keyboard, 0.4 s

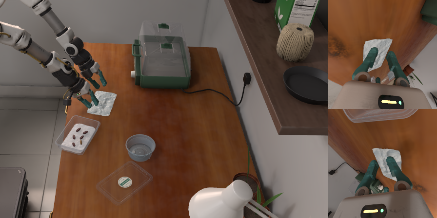R -183 1093 1278, 58 82 -2, -81 58 12, 19. L -165 1092 1405, 56 82 -15, 81 -57 -11, 20. Camera 1141, 6 65 76, 100 -9 0

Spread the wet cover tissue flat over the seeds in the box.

R> f11 q1 L> f11 s1
